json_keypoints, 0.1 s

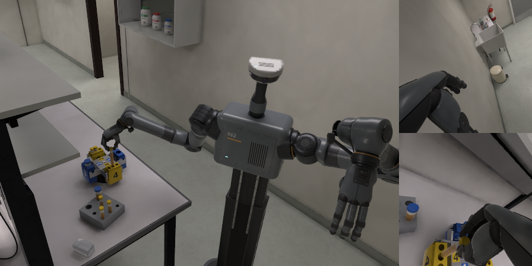R 71 -724 247, 3 -3 -100, 60 -80 4, 13, tips 17 32 123, 25 61 124, 6 61 124, -14 43 56. L 504 336 657, 0 0 -100, -100 0 0, 96, tips 17 13 122, 29 -106 123, 6 -107 125, -18 -107 121. Base. Camera 1189 210 1238, -79 -31 -53, -40 91 6
{"right": {"points": [67.6, -719.6, 366.4, 61.3, -710.6, 245.8, 80.7, -736.8, 247.3], "thumb": [16.5, 31.7, 122.8], "index": [24.8, 61.0, 124.3], "middle": [5.6, 60.7, 124.3], "ring": [-13.6, 42.8, 56.1]}, "left": {"points": [504.0, 336.3, 777.4, 446.0, 336.2, 657.5, 562.0, 336.3, 657.4], "thumb": [16.9, 12.7, 121.9], "index": [29.1, -106.0, 123.5], "middle": [5.6, -106.9, 124.6], "ring": [-18.0, -107.0, 121.0]}, "base": [0.0, 0.0, 0.000]}

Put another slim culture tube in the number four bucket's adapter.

{"right": {"points": [68.0, -719.5, 356.4, 65.0, -715.6, 236.0, 77.0, -731.8, 236.9], "thumb": [17.5, 42.7, 119.9], "index": [24.8, 55.9, 123.2], "middle": [5.6, 54.7, 122.0], "ring": [-13.5, 42.9, 56.0]}, "left": {"points": [504.3, 336.4, 777.3, 446.2, 336.3, 657.4, 562.2, 336.3, 657.3]}}
